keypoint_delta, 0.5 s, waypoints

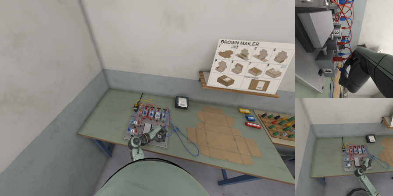R 139 758 340, 82 56 -12, 30 -26 92, 0, tips 22 43 129, 25 67 132, 8 54 76, -14 51 67. Base. Head 7 46. Camera 835, 0 72 70, 100 0 0

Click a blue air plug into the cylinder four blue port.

R489503503499500495501498503t505525485i506476483m500500500r500500500 B500500500
